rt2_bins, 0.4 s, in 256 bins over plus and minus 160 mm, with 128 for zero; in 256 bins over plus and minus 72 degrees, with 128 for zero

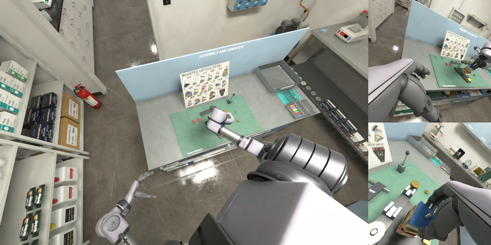R 238 -516 144, -1 -1 -100, -46 -89 1, 44, tips 14 11 124, 23 72 126, 5 69 125, -12 43 56, -28 41 50. L 298 93 244, -50 -67 -55, -86 47 21, 96, tips 15 12 123, 26 -105 124, 5 -106 125, -16 -106 122, -40 -102 103. Base. Head -48 66. Camera 200 -44 962, 27 -30 -91, -74 -67 0

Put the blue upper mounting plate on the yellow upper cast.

0 128 128 127 128 128 128 126 127 116 129 128 135 129 128 135 130 128 128 128 128 128 128 128 128 128 128 128 128 0 128 128 128 128 128 128 128 128 128 128 128 128 128 128 128 128 128 128 128 128
